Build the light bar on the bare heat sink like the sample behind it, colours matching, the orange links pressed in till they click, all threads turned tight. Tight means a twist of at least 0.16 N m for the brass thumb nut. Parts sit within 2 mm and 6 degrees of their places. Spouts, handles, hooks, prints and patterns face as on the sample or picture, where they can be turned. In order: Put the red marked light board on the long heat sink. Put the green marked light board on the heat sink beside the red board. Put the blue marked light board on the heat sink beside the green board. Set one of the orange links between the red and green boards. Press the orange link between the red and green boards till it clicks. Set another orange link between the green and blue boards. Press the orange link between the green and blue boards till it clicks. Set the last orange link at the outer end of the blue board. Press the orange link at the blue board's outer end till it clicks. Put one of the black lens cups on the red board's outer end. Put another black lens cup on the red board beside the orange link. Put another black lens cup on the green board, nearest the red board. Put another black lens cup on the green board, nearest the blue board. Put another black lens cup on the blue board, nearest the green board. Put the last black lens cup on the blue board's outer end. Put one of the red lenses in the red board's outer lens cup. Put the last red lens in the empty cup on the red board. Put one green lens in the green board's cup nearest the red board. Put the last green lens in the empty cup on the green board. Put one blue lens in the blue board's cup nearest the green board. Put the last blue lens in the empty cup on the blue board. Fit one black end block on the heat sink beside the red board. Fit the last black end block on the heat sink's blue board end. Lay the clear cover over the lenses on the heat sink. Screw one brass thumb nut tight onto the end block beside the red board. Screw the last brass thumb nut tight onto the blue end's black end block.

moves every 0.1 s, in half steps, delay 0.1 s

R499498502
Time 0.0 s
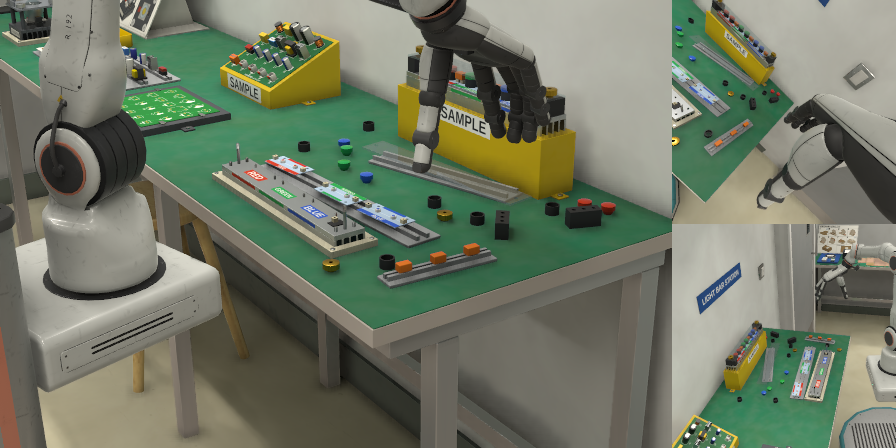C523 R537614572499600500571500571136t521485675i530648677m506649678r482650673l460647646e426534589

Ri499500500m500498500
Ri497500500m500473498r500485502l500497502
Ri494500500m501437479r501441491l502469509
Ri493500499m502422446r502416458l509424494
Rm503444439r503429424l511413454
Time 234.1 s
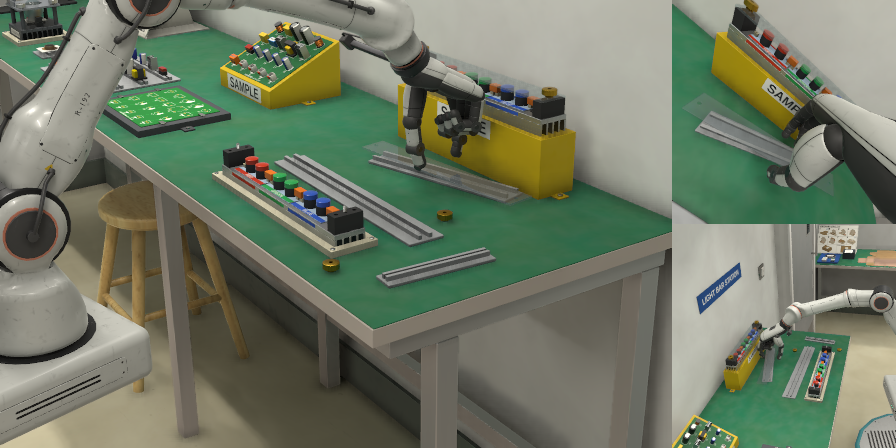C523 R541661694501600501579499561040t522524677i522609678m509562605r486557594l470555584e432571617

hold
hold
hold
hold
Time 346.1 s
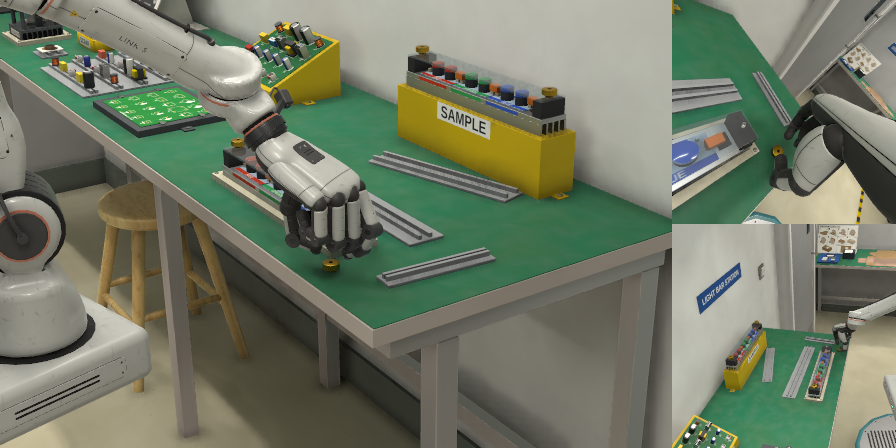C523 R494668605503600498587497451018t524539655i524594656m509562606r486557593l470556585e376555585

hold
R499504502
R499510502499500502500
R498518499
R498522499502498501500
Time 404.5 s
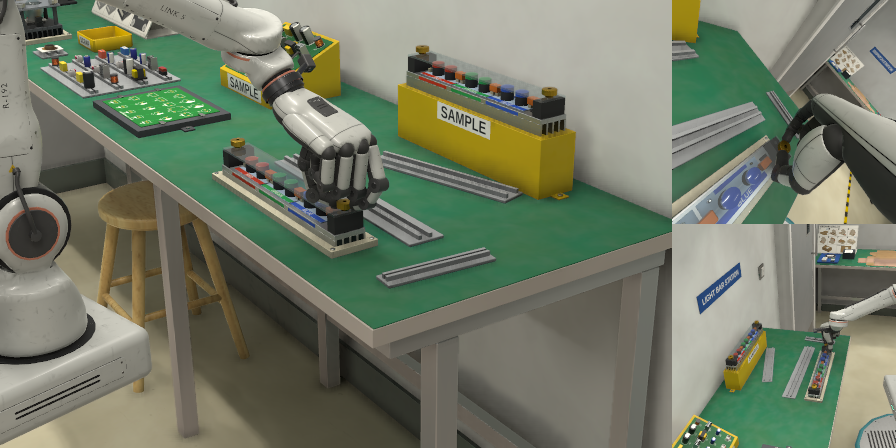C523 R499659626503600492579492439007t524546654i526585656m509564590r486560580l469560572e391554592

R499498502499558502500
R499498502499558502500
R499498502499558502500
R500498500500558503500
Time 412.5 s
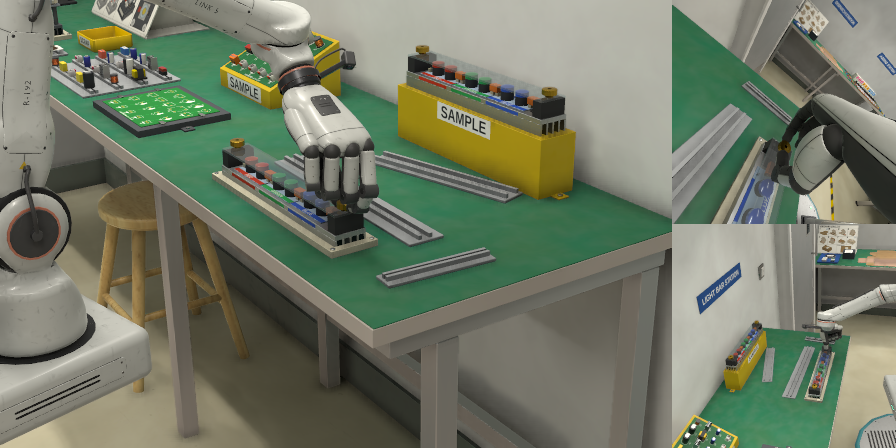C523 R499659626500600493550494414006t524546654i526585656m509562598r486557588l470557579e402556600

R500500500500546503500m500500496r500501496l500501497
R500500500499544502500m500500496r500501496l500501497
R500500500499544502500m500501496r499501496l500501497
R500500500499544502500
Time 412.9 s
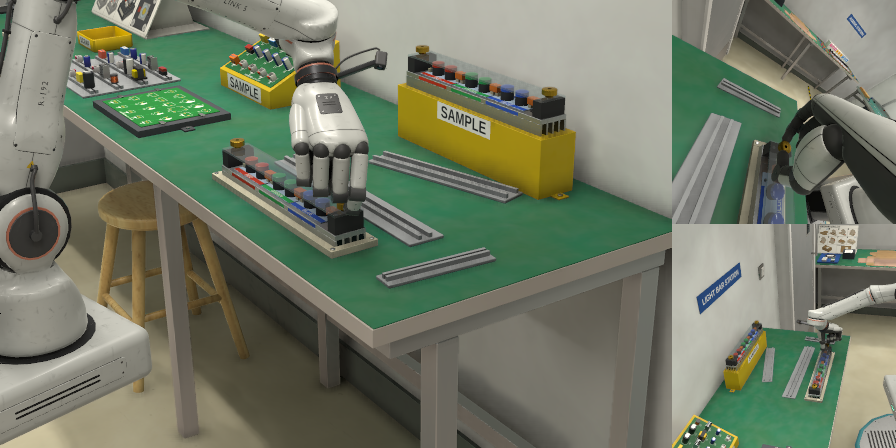C523 R499659626497600494520495402006t523546654i526585656m509562593r486558583l470558575e410559606

R500500500502544501500m500502497r499502498l500501498
R500500500502546501500
R500500500500544503500
R500500500499544502500t504509496r500502499
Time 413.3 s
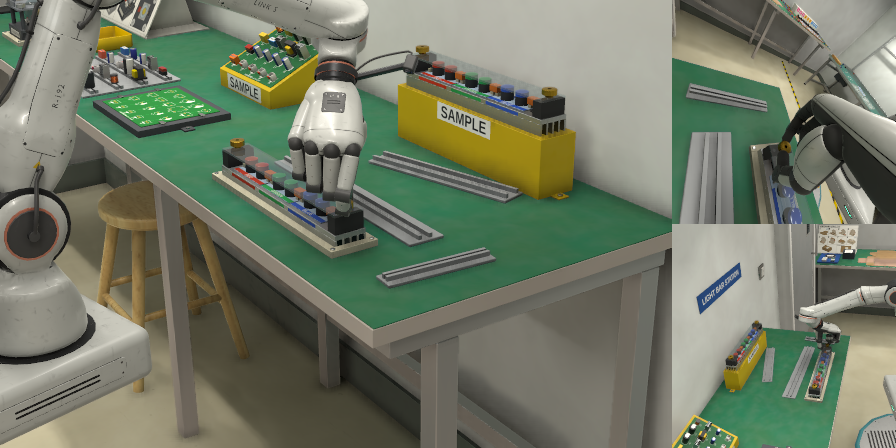C523 R498659627495600495486495401007t523546654i526585656m509564589r486559580l469559573e419563610

R500500500500544500500
R500500500502544501500
R500500500500544503500
R501500498500546503500
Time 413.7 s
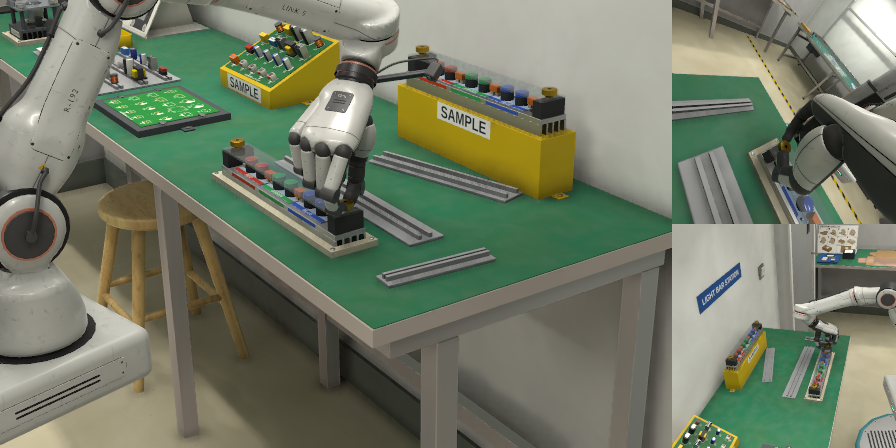C523 R498659627494600497455495411007t523546653i526585656m509564589r486561579l469559572e427567612

R501500498502546501500
R500500500502544501500
R500500500502544501500
R498498499500490500500
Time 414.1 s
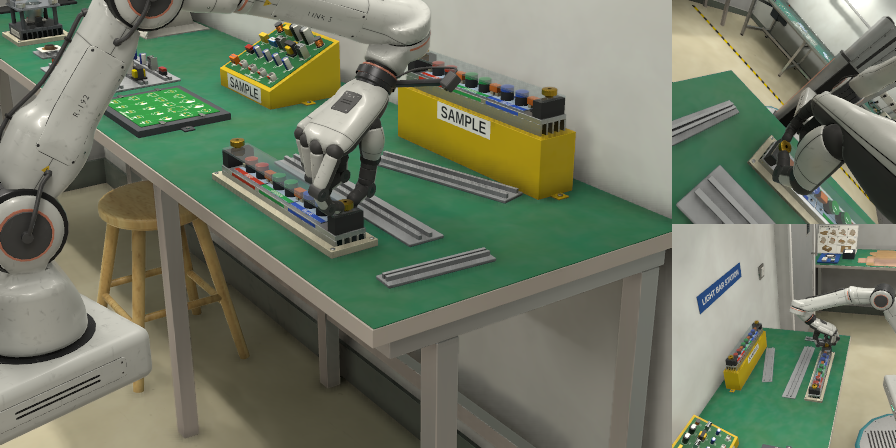C523 R499659627492600499428494431007t522546653i526585656m509564589r486561579l469559572e434570612

hold
hold
hold
hold
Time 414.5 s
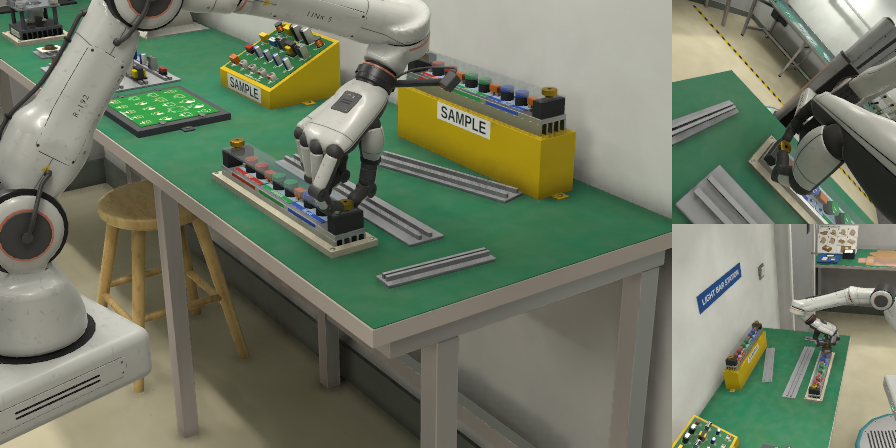C523 R498659627492600499431494428007t524546653i526585656m509564589r486561579l469559572e433570612

R498498499500508500500t504511496i502489495m500500501
R500498500500514500500t505518493i503483492r500500501
R500500500500518500500t505520491i503481490
R498498499500520500500t505521491i503480490r499500500
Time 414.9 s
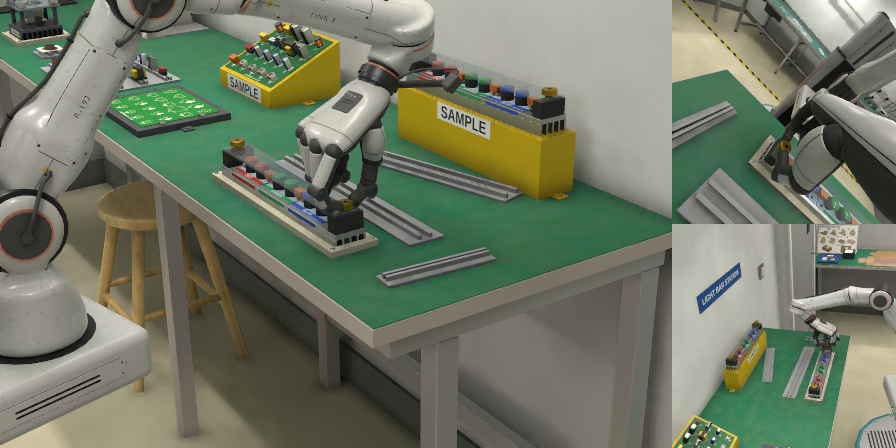C523 R498659627492600500426494433006t524547653i527585656m509564590r486561580l469559572e434571612

R500498497500520500500m500500499
R500498500501518498500
R501498498501518498500r500501499
R500498497500518500500
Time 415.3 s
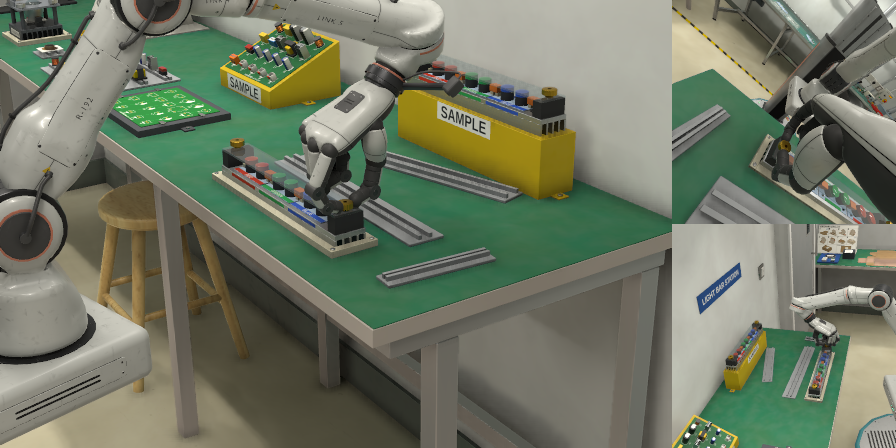C523 R499659628493600501418494444005t524547653i528585656m509564589r485561580l469559572e436571611

R498500499502520501500
R498500499502518501500
R500498497500512500500
hold
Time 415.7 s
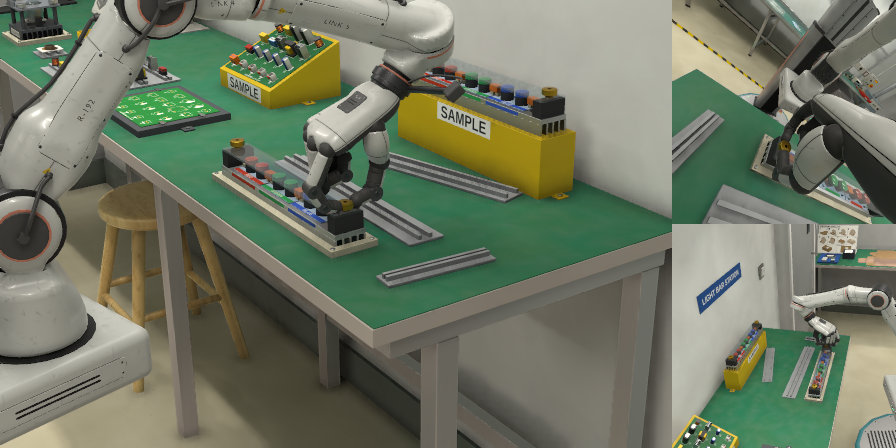C523 R499659628492600501411494455005t523547653i528584656m509564589r485561580l469559572e437572609

R498500499
hold
Rt507521490i501479489
R498500499501510498500t508522489i502478488
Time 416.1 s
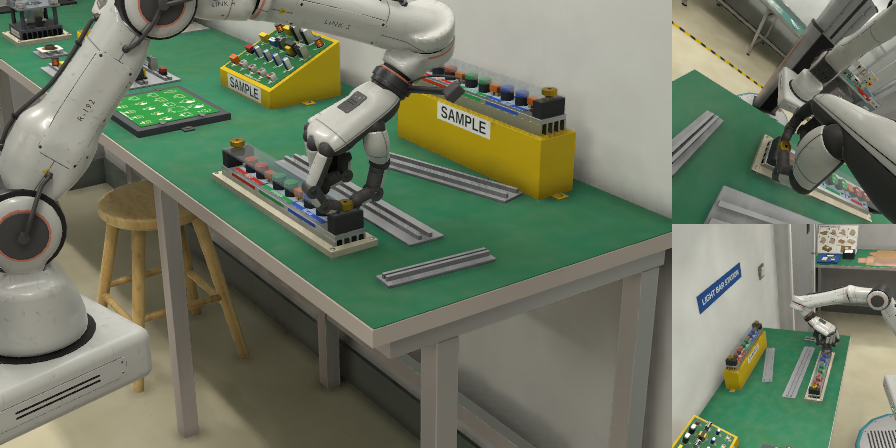C523 R499659628492600501411494456005t523547653i528584656m509564589r485561580l469559572e438572609

R500498500501518498500i503479489
R500498500500522500500t508522490
R498498499500498500500
hold
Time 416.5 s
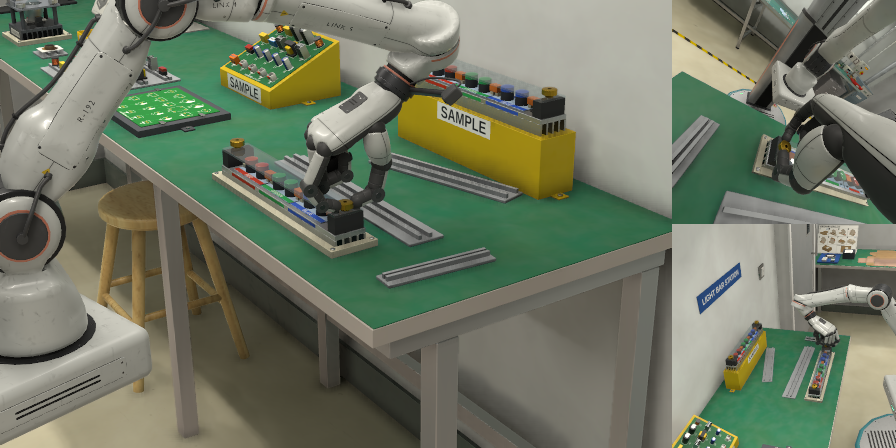C523 R499659628493600502407494465005t524547653i527584656m509564589r485561580l469559572e438573608

hold
hold
hold
R500498497500506500500
R500498497500512500500
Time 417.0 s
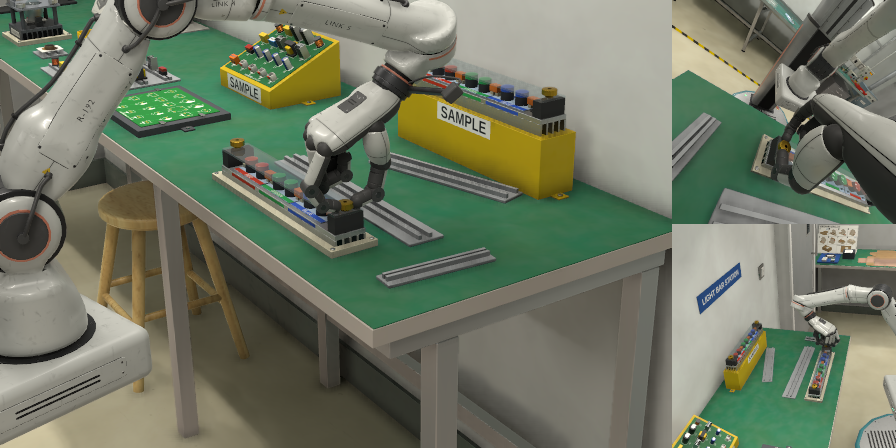C523 R499659628493600502408494460006t525547654i527584656m509564589r485561580l469559572e438572609

R500500497501516498500
R501498498501516498500
R501498498500516500500
R500500497500514500500
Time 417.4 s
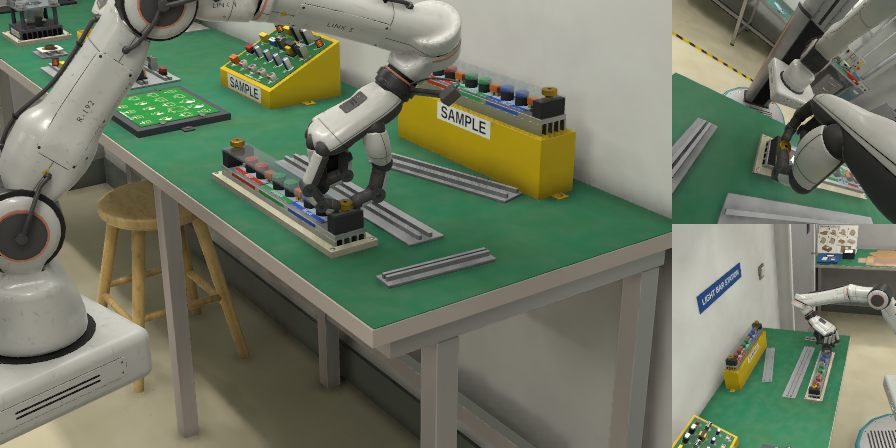C523 R499659628494600502405495470005t524547654i527585656m509564589r485561580l469559572e438572608

hold
R500498497502504501500
hold
hold
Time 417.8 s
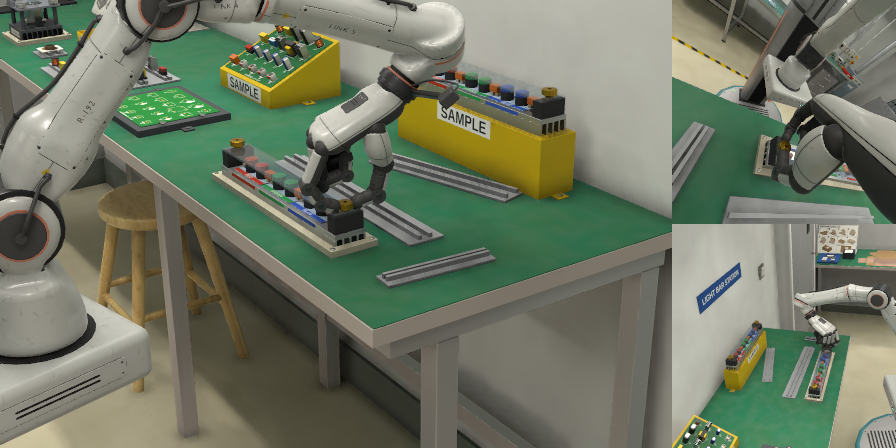C523 R499659628493600503403494475005t524547654i527585656m509564589r485561580l469559572e439573607

Rt506517493i501483492
Rt502506498i500494498
Rt500499500i501500500
R500500500t500499500i501501500
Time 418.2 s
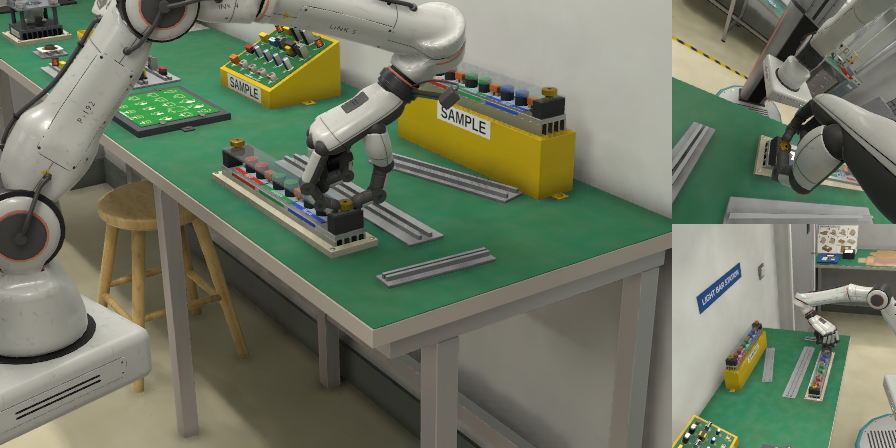C523 R499659628493600503403494475007t523547654i526585657m509564589r485561580l469559572e439573607

Rt501498500i501501500
Ri500502500
Rt501494501i499506500m500499503r500499502l500499502
Rt500494501i498507500m500499508r500500505
Rt500494501i497506500m500497511r500499506l501497507
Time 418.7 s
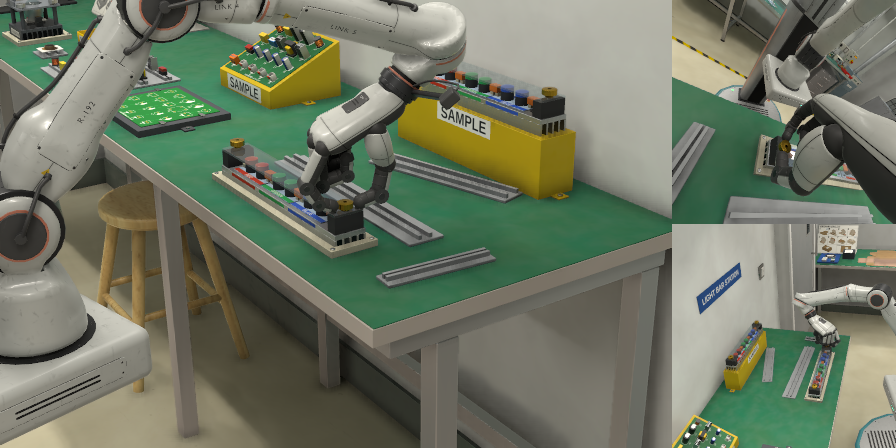C523 R499659628493600503403494475012t524543654i527590656m509563590r486561581l469559573e439573607

Rt500495501m500498510r501495507l501499504
Ri499499500m500500508r500496506l501498507
Rm500501505r500498506l501499506
Rr500501505
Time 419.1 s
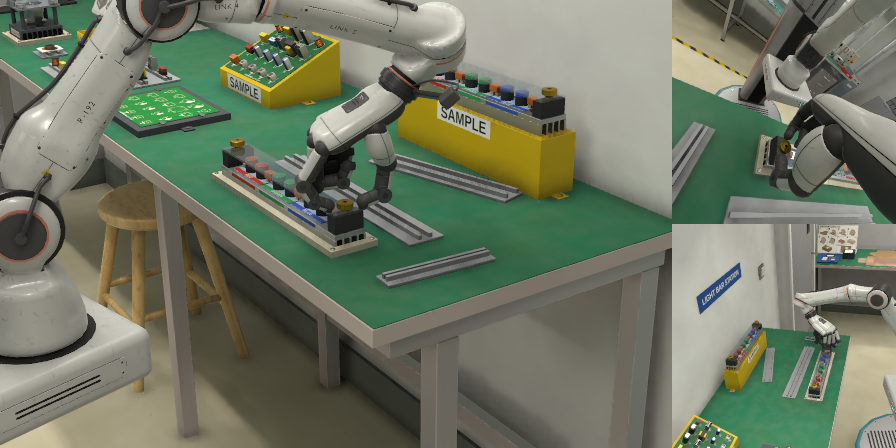C523 R499659628493600503403494475018t524539654i525594657m509561603r486556589l469556580e439573607

Rr500500503
Rm500500501r500500502l500500501
R498498499t500495501i499503500
R498486499t498489503i498509500
R500468497500498500500t500482513i497514511
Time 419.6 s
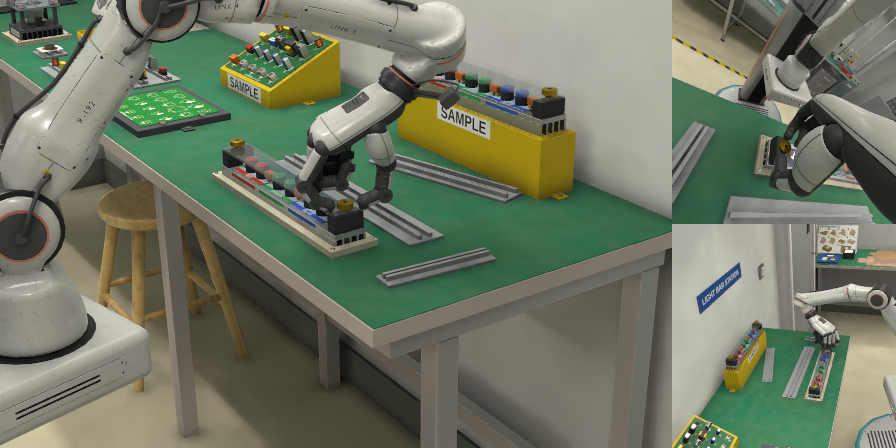C523 R499659628493600503403494475019t524537655i524593657m509562605r486557594l469556584e439573607

R498448496500488500500t498486518i498516521
R492436497500476500500t501488517i499512518
R482436491498468499500t500487510i500515509
R469444484498464499500t499486504i500516502
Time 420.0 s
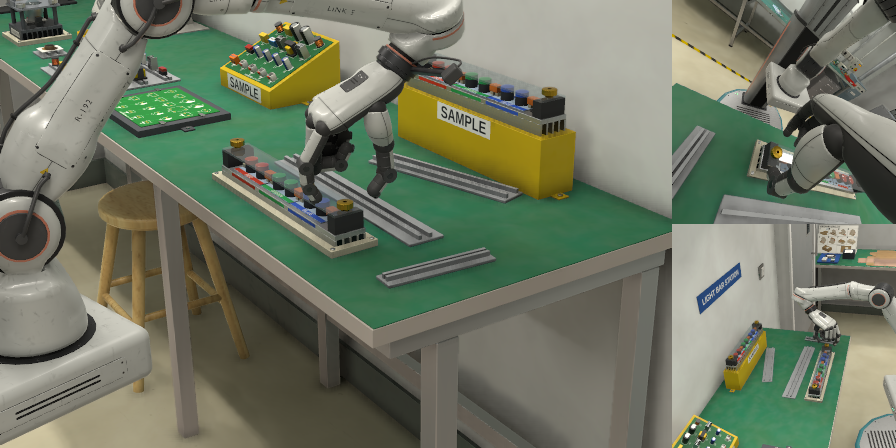C523 R499649627493600503406495466048t523518673i521613676m509562605r486557594l469556584e436571607

R460452477499462502500t499490501
R455458473499462502500i500506500
R452464471497464500500t499498500
R450466470497464500500
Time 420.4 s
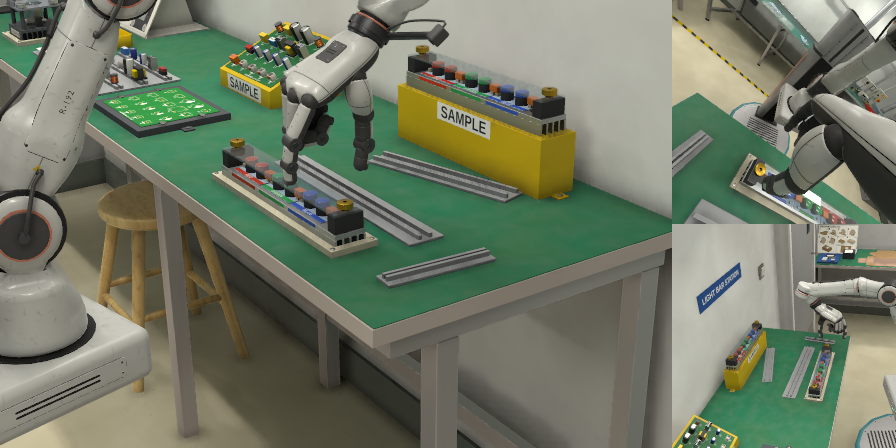C523 R492638623494600502419496442069t522505677i521628678m509562605r486557594l469556584e425564605

R458472476499470502500t499500500
R467478480498478503500
R481490488
R492498497
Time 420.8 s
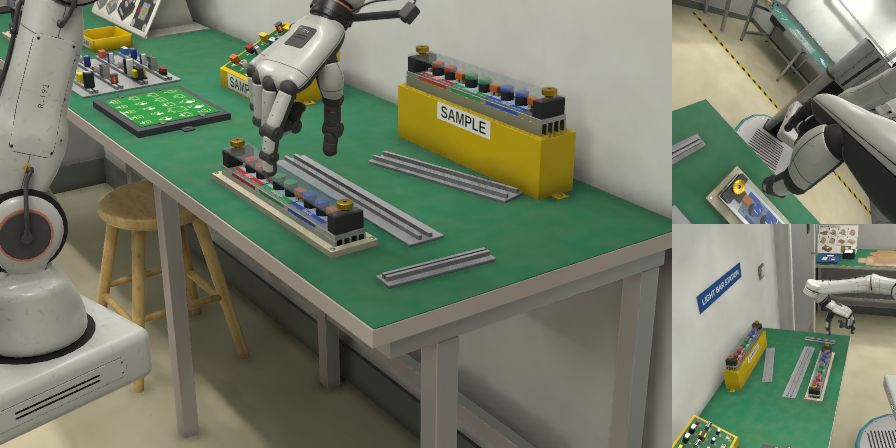C523 R483632617494600500433496425069t521504677i521628678m509562605r486557594l469556584e413559602

R498502499499500502500
hold
hold
hold
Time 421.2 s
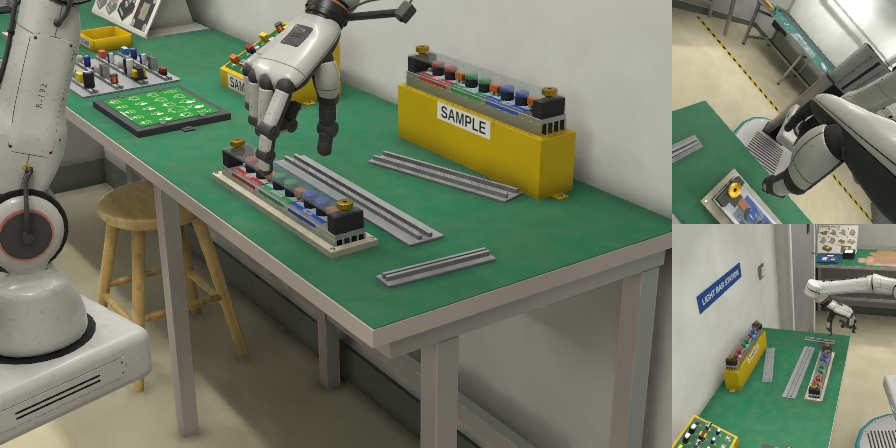C523 R482632617493600499434495425069t521505677i521628678m509562605r486557594l469556584e412559601

hold
R500498500
hold
hold
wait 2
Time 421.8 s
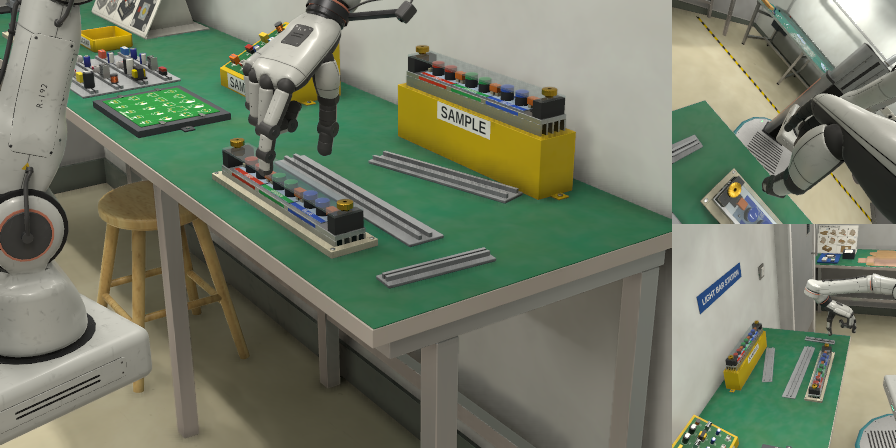C523 R482632617493600499434494425069t521505677i521628678m509562605r486557594l469556584e412559602

hold
hold
hold
hold
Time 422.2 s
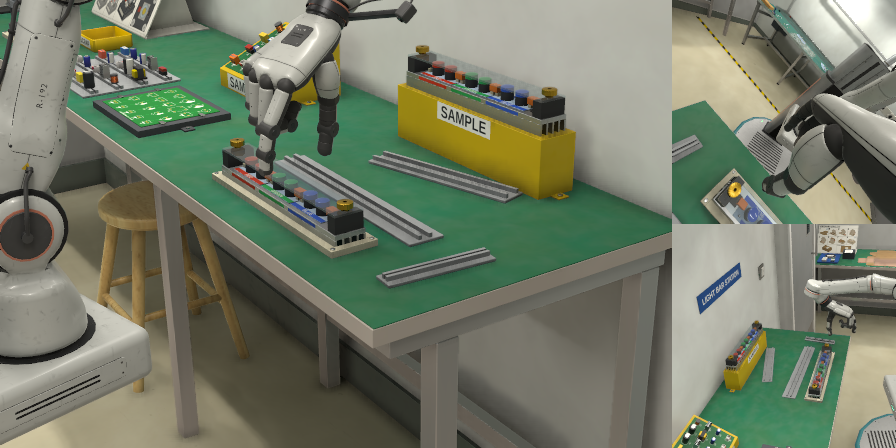C523 R482632617493600499434494425069t521505677i521628678m509562605r486557594l469556584e412559602

hold
hold
hold
hold
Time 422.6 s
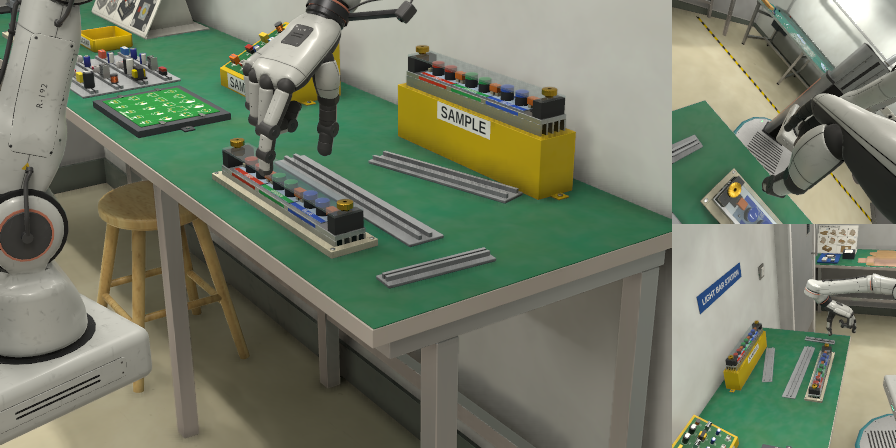C523 R482632617493600499434494425069t521505677i521628678m509562605r486557594l469556584e412559602

done
